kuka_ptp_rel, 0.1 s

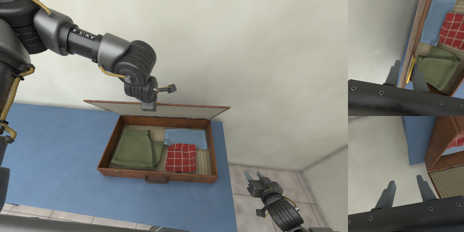R joints 28 58 -110 121 71 -43 -140, 397 -340 207, 82 2 -57, -2 100 0, 48. L joints 114 16 -114 118 -71 -24 102, 573 131 472, 60 1 -80, -80 -2 -60, 26. Torso joints 945. Base. Head 5 48. Camera 129 7 879, 67 6 -74, 9 -100 0

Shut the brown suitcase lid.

L: PTP_REL {A1 -0.04, A2 -0.12, A3 -0.02, A4 0.39, A5 -0.18, A6 -0.16, A7 0.54}
L: GRIP(24.7)
